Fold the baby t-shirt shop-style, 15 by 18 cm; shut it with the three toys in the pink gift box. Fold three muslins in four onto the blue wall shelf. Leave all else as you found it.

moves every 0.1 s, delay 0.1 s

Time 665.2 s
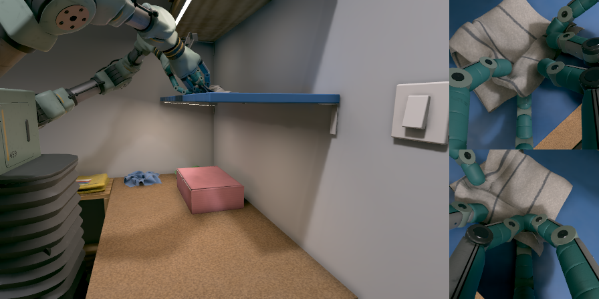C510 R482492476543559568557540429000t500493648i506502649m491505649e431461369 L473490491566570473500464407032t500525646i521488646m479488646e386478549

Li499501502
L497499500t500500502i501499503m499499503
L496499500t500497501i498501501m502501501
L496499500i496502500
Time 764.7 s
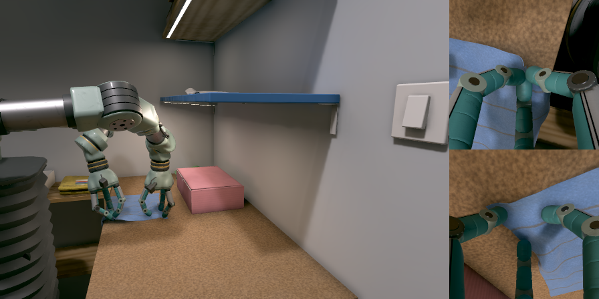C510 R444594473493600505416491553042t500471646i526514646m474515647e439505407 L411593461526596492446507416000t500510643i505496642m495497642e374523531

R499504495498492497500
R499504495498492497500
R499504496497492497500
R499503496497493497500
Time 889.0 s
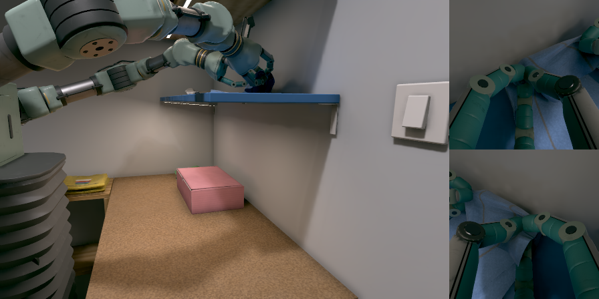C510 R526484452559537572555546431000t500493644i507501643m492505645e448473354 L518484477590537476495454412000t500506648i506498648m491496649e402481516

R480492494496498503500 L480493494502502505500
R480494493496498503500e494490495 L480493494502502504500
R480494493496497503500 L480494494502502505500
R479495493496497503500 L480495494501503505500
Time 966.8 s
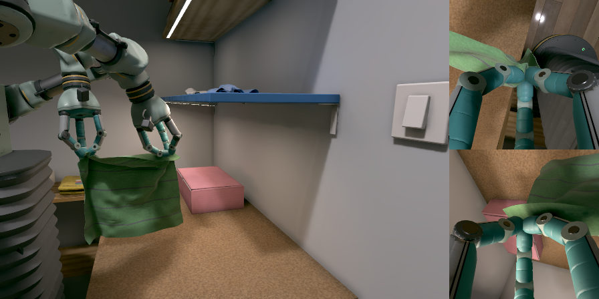C510 R463535426529589534409514540000t500491643i506503642m493505643e425472339 L417533412516596478454488412001t500509643i508497643m492497643e396472493

hold
R498498502
hold
R498498502
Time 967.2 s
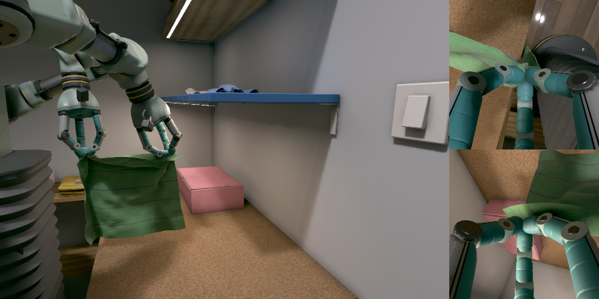C510 R463535426529589534409514540000t500491643i506503642m493505643e425472339 L417533411516596478454488412001t500509643i508497643m492497643e397472493

hold
hold
hold
hold
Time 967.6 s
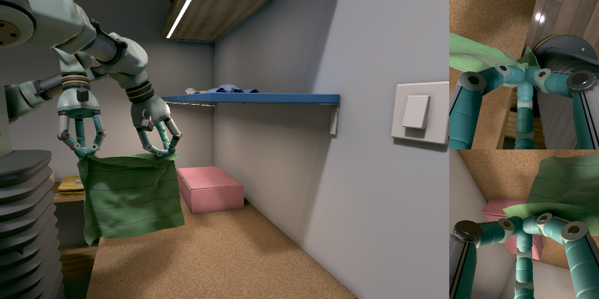C510 R463534427529589534409514540000t500491643i506503642m493505643e425472340 L417533411516596478454488412001t500509643i508497643m492497643e397472493

hold
hold
hold
hold
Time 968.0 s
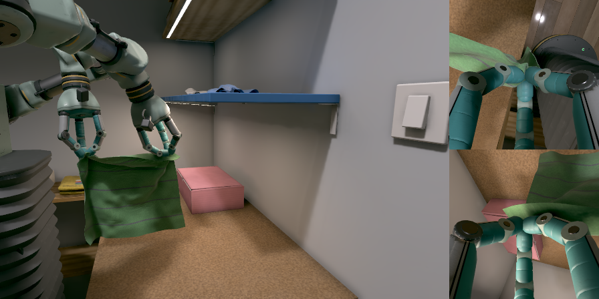C510 R463534427529589534409514540000t500491643i506503642m493505643e425472340 L417533411516596478454488412001t500509643i508497643m492497643e397472493

hold
hold
hold
hold
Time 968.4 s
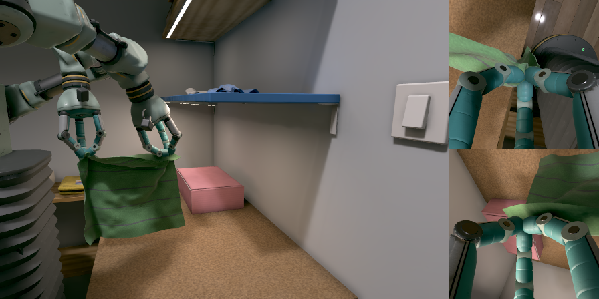C510 R463534427529589534409514540000t500491643i506503642m493505643e425472340 L417533411516596478454488412001t500509643i508497643m492497643e397472493

hold
hold
hold
hold
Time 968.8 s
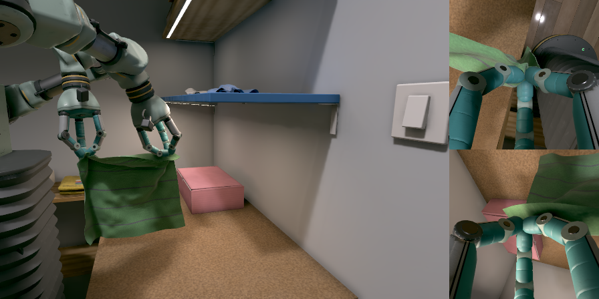C510 R463534427529589534409514540000t500491643i506503642m493505643e425472340 L417533411516596478454488412001t500509643i508497643m492497643e397472493

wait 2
R498499501 L498499501500502500500
R498500502 L498500501501504500500
R499501502 L498501501501507499500
R499502502 L497503501501510499500
R499502502 L496503502501512499500
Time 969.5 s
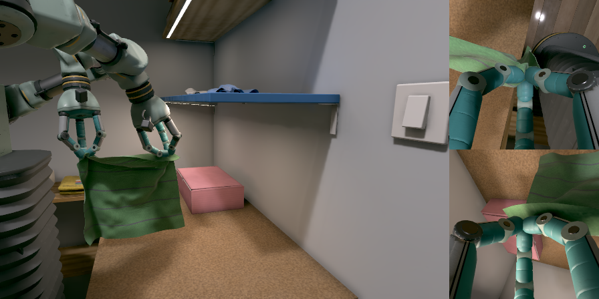C510 R463535427529589534409514540000t500491643i506503642m493505643e425472340 L417534412515597479450489414001t500509643i508497643m492497643e397472493

R499502502 L496503502501512500500
R499501502 L497502501501512500500
R499501502 L497503501501512500500
R499501502 L496503501501512499500
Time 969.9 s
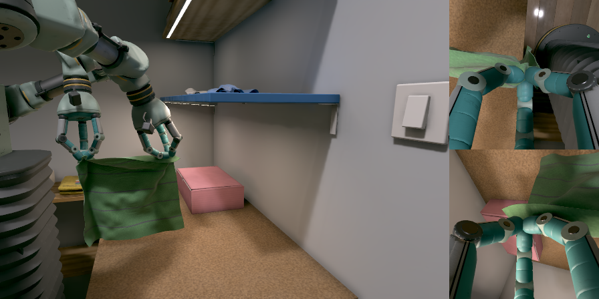C510 R463536427529589534409514540000t500491643i506503642m493505643e426473340 L416535412512597478437490423001t500509643i508497643m493497643e397474494

R499502502 L496503501501511499500i478511484
R499501502 L497502501500509499500
R499501502 L497501501500506500500
L498500501500504500500
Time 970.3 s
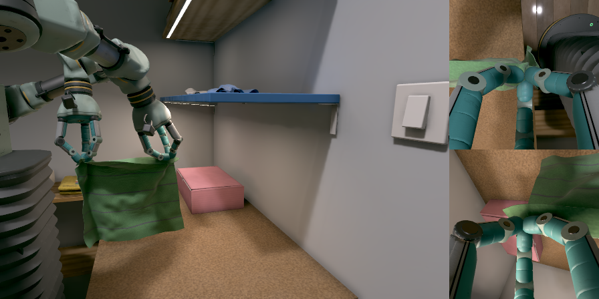C510 R463537428529589534409514540000t500491643i506503642m493505643e426473341 L416537412510597477426492433001t500509643i508497643m493497643e397475494

L498499501
hold
hold
hold
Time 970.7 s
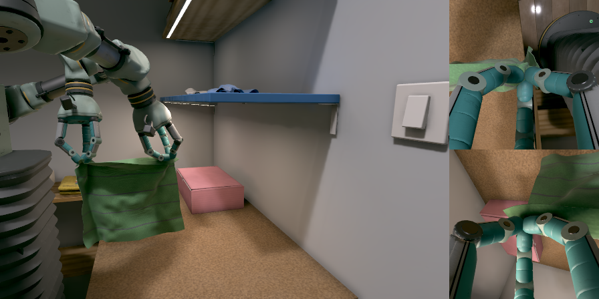C510 R464537428529589534409514540000t500491643i506503642m493505643e426474341 L415537412509597477424492436001t500509643i508497643m493497643e398475495

hold
R497499502 L498500502
R496501504 L496502505
R494504508 L494505509
R492507511e504500511 L492507513500499500500
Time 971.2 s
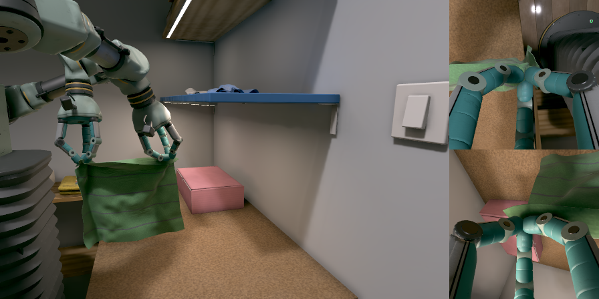C510 R463538429529589534409515540000t500491643i506503642m493505643e426474342 L415537413509597477424492436001t500509643i508497643m493497643e397475495

R490509515501500499500 L491510516
R490510518 L490512519
R491512519 L491513520
R492512520 L491513520
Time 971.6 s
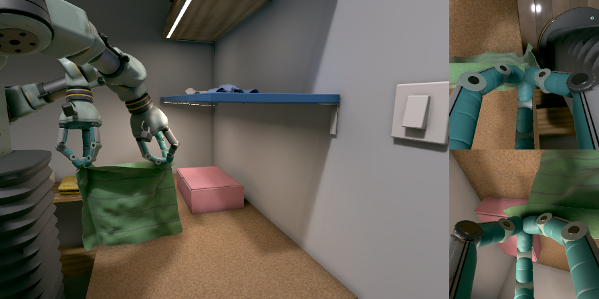C510 R460542433530589535410515540000t500491643i506503642m493505643e428474346 L412541418509597477425492435001t500509643i508497643m493497643e397477501

R492514520 L492513520
R492514520 L492514520
R493514519 L492515519
R493514519 L493515519
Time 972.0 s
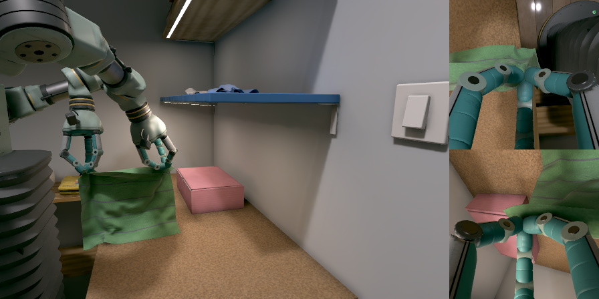C510 R458547441530589535409515540000t500491643i506503642m493505643e431476353 L410547426509597477425492435001t500509643i508497643m493497643e396481508

R493515519 L493515518
R493516518 L493516518
R493516517e506509522 L493516518
R493517517e505508523 L493517517
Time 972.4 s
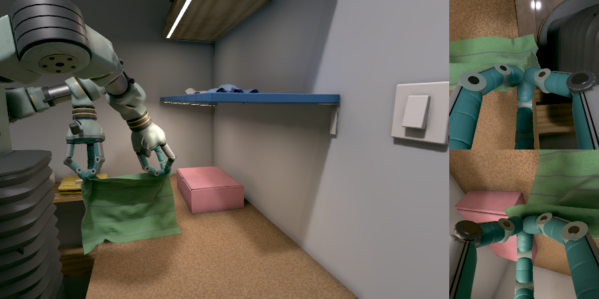C510 R456553448530589535410515540000t500491643i506503642m493505643e434479361 L408553433509597477425492435001t500509643i508497643m493497643e394485515

R493517517 L493517516
R493517516 L493518516
R494517516 L493517516
R494518515 L494518516
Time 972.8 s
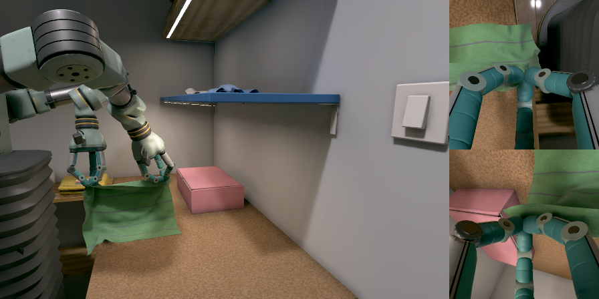C510 R453560455530589535409515540000t500491643i506503642m493505643e436482368 L405560439509597477425492435001t500509643i508497643m493497643e392489521

R494518516 L494518516
R494518515 L494518516
R494517516 L493518515
R493518516 L493517515
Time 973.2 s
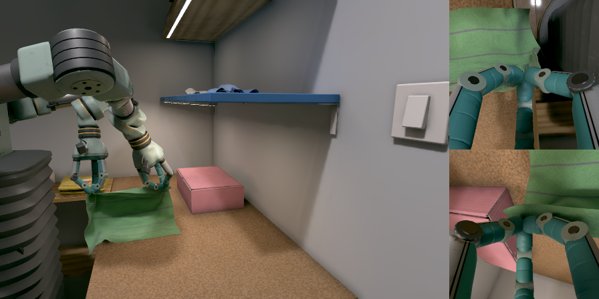C510 R451569461530589535409515540000t500491643i506503642m493505643e437489377 L403569446509597477425491435001t500509643i508497643m493497643e389495528

R493518516 L493518515
R494518516 L494518516
R494517516e500513521 L493517516
R494515516 L493516517
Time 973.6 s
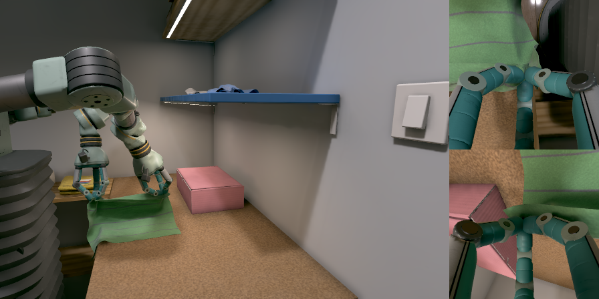C510 R449575467530589535409515540000t500491643i506503642m493505643e438493383 L401575452509597477425492435001t500509643i508497643m493497643e387499532

R493514517 L493514518
R493513518 L493513519
R493511518 L493511517
R493508516 L493509515
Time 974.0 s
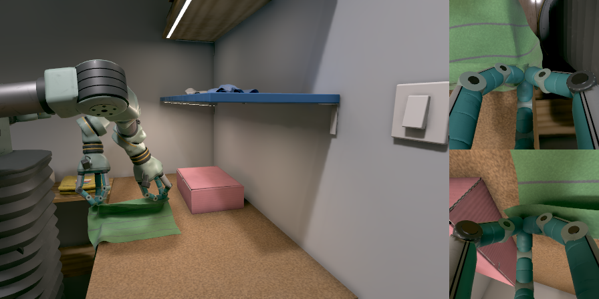C510 R447581474530589535409515540000t500491643i506503642m493505643e437497391 L399581459509597477425492435001t500509643i508497643m493497643e382503538

R495505511 L495505511
R497502507 L497502507
L498500503
R499499500500500500500
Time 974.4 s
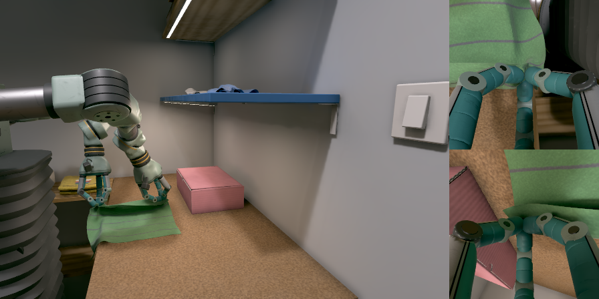C510 R446584479530589535410515540000t500491643i506503642m493505643e437500396 L398584464509597477425492435001t500509643i508497643m493497643e378505542

R499499499
L499499499
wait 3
R500498498 L499499498
hold
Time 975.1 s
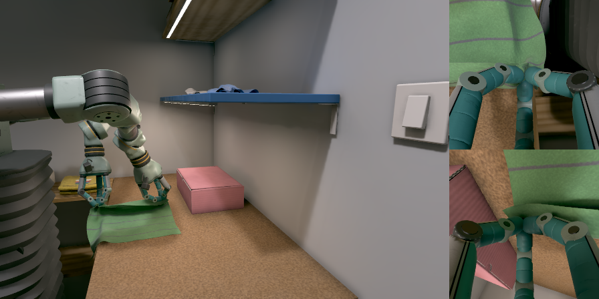C510 R445584479530589535410515540000t500491643i506503642m493505643e437500396 L398584464509597477425492435001t500509643i508497643m493497643e378505542

R500498498
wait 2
R500498497 L500498497
R501496494 L501496494
R503493490 L502493489
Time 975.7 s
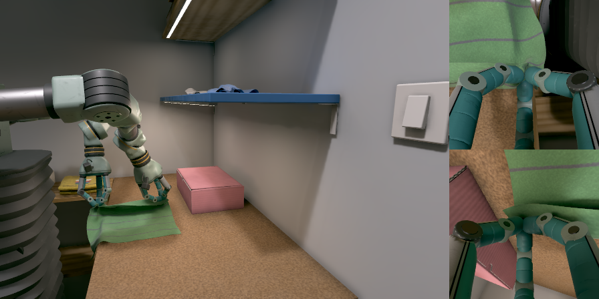C510 R446584479530589535409515540000t500491643i506503642m493505643e437500396 L398584464509597477425492435001t500509643i508497643m493497643e378505542

R504491486 L503491485
R505491481 L504491481
R506491478e503493480 L506491478
R507492476e502491480 L507492476
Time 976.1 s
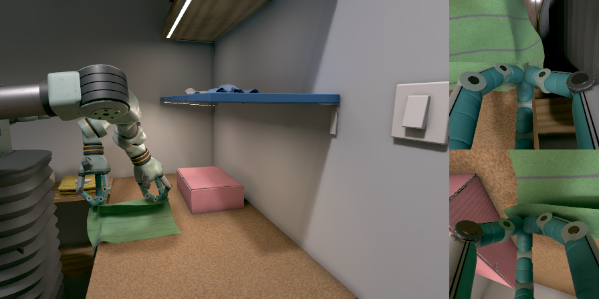C510 R448581473530589535410515540000t500491643i506503642m493505643e438497389 L399581458509597477425492435001t500509643i508497643m493497643e384504536

R507493476e502493479 L507493476
R507495476 L506495476
R507495476 L506496476
R507499476 L506499476
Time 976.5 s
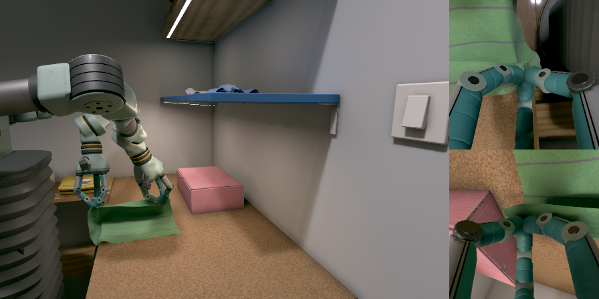C510 R450579466530589535410515540000t500491643i506503642m493505643e438495382 L402579450509597477425492435001t500509643i508497643m493497643e388503530

R506501476 L507501476
R506506477 L506505477
R506509478 L506508478
R506511479e501507484 L505511479
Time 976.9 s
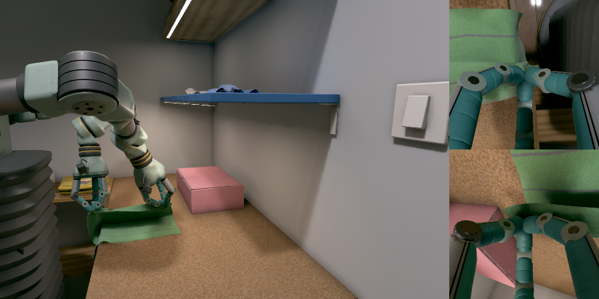C510 R453581455530589535410515540000t500491643i506503642m493505643e439497371 L405581440509597477425492435001t500509643i508497643m493497643e395505520

R506511481 L505512480
R504511483 L504512483
R503512486 L503512486
R502509491 L502509491
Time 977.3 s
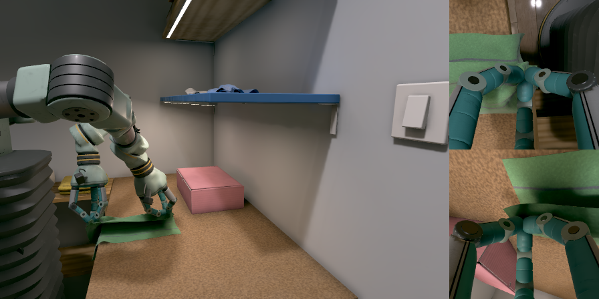C510 R456585449530589535410515540000t500491643i506503642m493505643e439498367 L407585433509597477425492435001t500509643i508497643m493497643e399508514

R501506494 L501506494
hold
R499500499
hold
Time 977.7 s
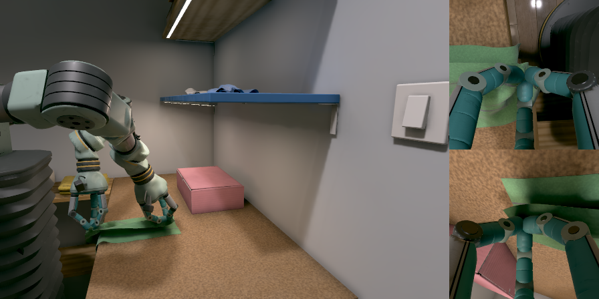C510 R457588446530589535409515540000t500491643i506503642m493505643e439501364 L408588431509597477425492435001t500509643i508497643m493497643e400511511

hold
hold
hold
R499499502 L498499501
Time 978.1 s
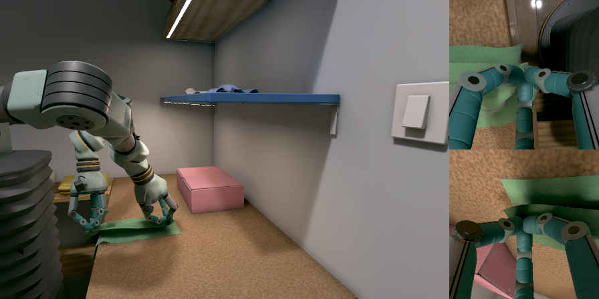C510 R457588446530589535409515540000t500491643i506503642m493505643e439501364 L408588431509597477425492435001t500509643i508497643m493497643e400511511

hold
hold
hold
hold
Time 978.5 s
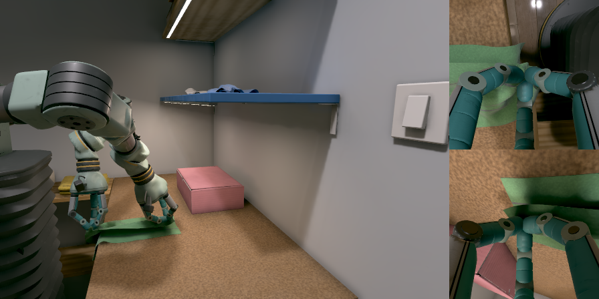C510 R457588446530589535409515540000t500491643i506503642m493505643e439501364 L408588431509597477425492435001t500509643i508497643m493497643e400511511

hold
R499501498 L500501498
R500503495 L501503495
R501504493 L501505493
R501505493 L501505493
R501505493 L501505493
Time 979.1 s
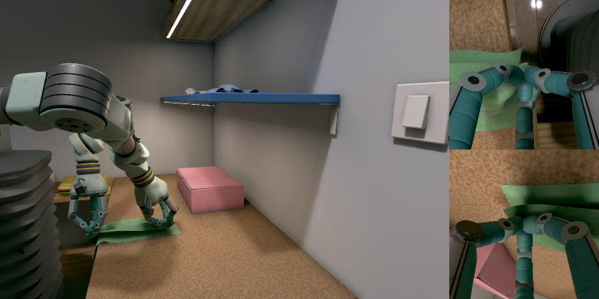C510 R457589445530589535409515540000t500491643i506503642m493505643e439502363 L409590429509597477425492435001t500509643i508497643m493497643e400512510

R501505493 L501505493
R502504494 L501505493
R501504494 L501505494
L501503496
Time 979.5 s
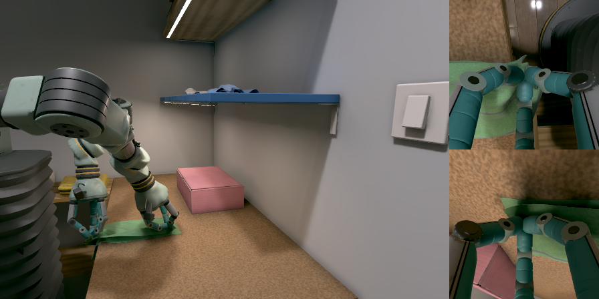C510 R458592442530589535409515540000t500491643i506503642m493505643e439504361 L410592426509597477425492435001t500509643i508497643m493497643e401514507

hold
R499499500
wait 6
Rt500514492i482491487m519488486 Lt500486492i479511485m520511485
Rt500513493i483491488m518489488 Lt500487493i480510486m520510486
Rt500508496i488494493m513492492 Lt500491495i485508490m515508490
Rt500505498i492497496m509494495 Lt500494497i488506493m512506493
Rt500504498i493498497m507495496 Lt500495497i490505494m510505494
Rt500499500i499501500m502498499 Lt500499500i497501498m503501498
Rt500494502i506505503m495502502 Lt500506502i504496502m495496502
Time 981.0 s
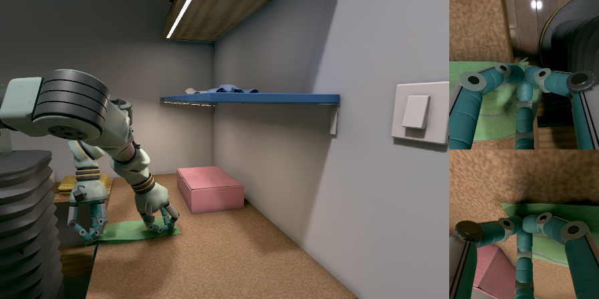C510 R458592441530589535409515540001t500491644i507502643m492505644e439504360 L410593426509597477425492435002t500510643i508497643m492497643e402515506

Rt500492503i508507504m493504503 Lt500507503i507495503m493495503
Ri508507503m492504503 Lt500508503i508494503m492494503
Rm495503501 Lt500504502i505497502m495497502
R499498500t500496500i504502500m496502500 L499498500t500503501i504497501m496498501
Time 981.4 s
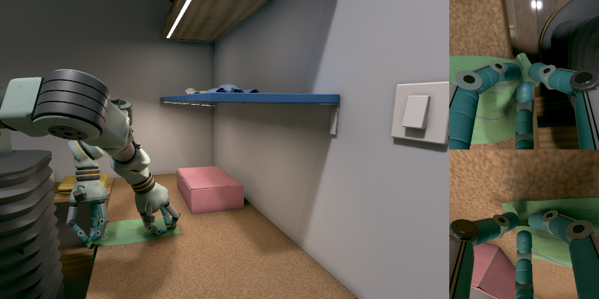C510 R458592441530589535410515540016t500484646i514508646m487508646e439504360 L410593426509597477425492435016t500517646i513492646m487492646e402515506

R499497500m498501500 Lt500502500i502499500
R499496500t500495500i504502500m496502500e500496503 L499497501t500504500i504498500m496498500
R498495501t500497500 L499497501
R498493501t500495500i504503500m496503500 L499494501t500505500i504497500m496497500
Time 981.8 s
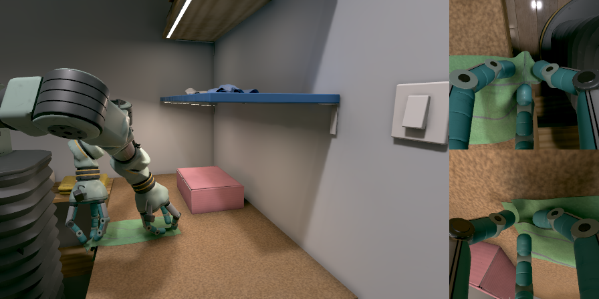C510 R458592441530589535410515540024t500480646i517510646m483510646e439504360 L410592425509597477425492435024t500520647i517490646m483490647e402514506

R499491501t500497500i503502500 L498492500i503498500m497498500
R499488500t500496500i504502500m496502500 L498488500t500504500i504498500m496498500
R498486500 L498486500
R498481500t500496500i503502500m496502500 L499481500t500504500i504498500m497498500
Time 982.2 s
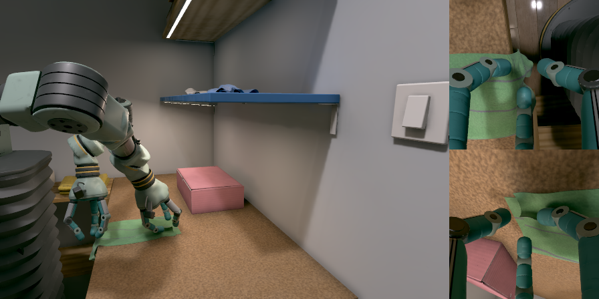C510 R458589441530589535410515540034t500475646i522513646m479513646e439501360 L410590426509597477425492435034t500525647i521488646m479488647e402513506

R498476500 L499476501
R497472500t500497500i502502500e497481499 L499472501t500503500m497498500
R496471500i502501500e496479499 L499470501m498499500
R496475500m499501500e496481500 L499474500
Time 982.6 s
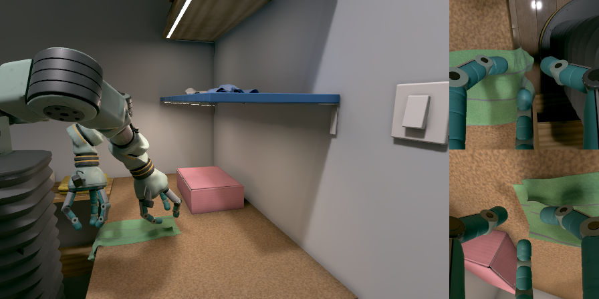C510 R458581441530589535410515540041t500471647i524514646m475514646e438496358 L410582426509597477425492435041t500529647i525486647m476486647e401507507

R497482500e497488500 L499481500
R498489500e499495500 L499488500
R499494501
hold
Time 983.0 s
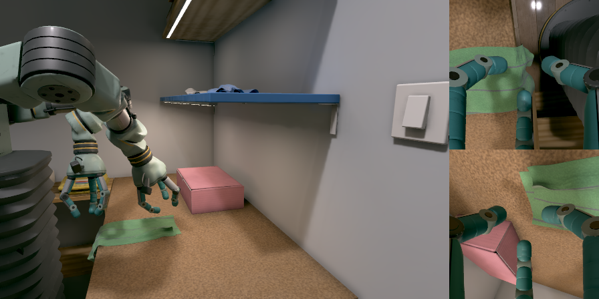C510 R457574441530589535410515540044t500470646i526515646m474515646e437490357 L410574426509597477425492435043t500530647i525486647m474485647e401501507

hold
hold
B499500500
B493499500
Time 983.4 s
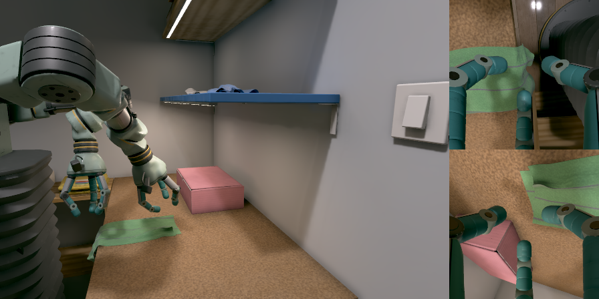C510 R457574441530589535410515540044t500470646i526515646m474515646e437490357 L410574425509597477425492435043t500530647i525486647m474485647e401501507

B481496500
B467493500
B456490500
B447489500
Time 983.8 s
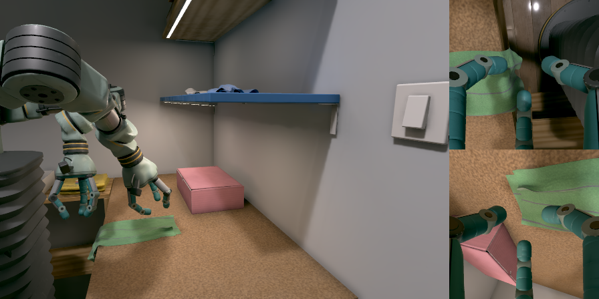C510 R449574437529589535409514540044t500470646i526515646m474515646e430489354 L402574421508597477425491435043t500530647i525486647m474485647e394501503

B441488501
R500500500 B439487501
B441487500
B445489500
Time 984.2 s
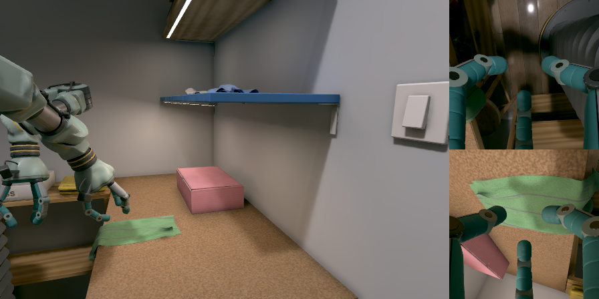C510 R423573421530589535409515540044t500470646i526515646m474515646e403490338 L375574406509597477425492435043t500530647i525486647m474485647e367501487

B453491500
B464492500
B476495500
hold
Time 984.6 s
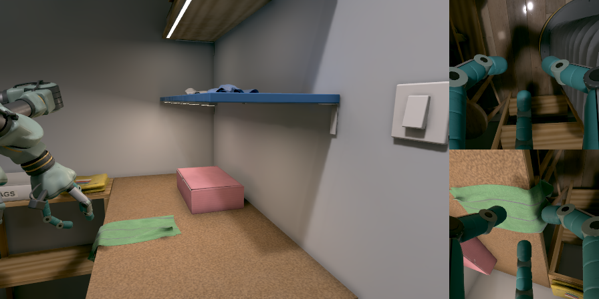C510 R409573413530589535409515540044t500470646i526515646m474515646e390490331 L361574398509597477425492435043t500530647i525486647m474485647e354501481

hold
hold
hold
hold
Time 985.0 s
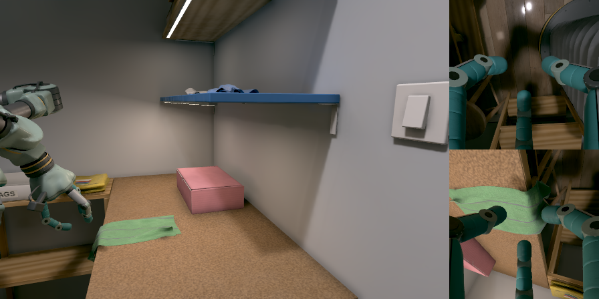C510 R409575414529589535409514540044t500470646i526515646m474515646e388490330 L362574398508597477425491435043t500530647i525486647m474485647e352501480

hold
hold
hold
hold
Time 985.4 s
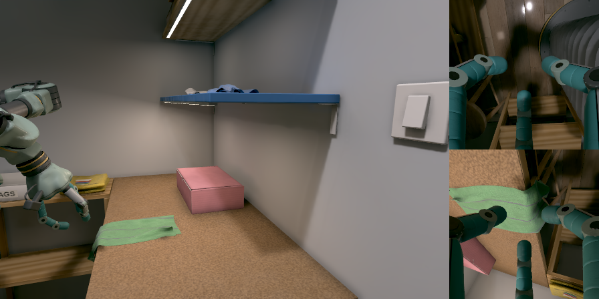C510 R408573413530589535409515540044t500470646i526515646m474515646e388490330 L361574397509597477425492435043t500530647i525486647m474485647e352501479

hold
hold
hold
R498498500500499499500 L499498501i501499500
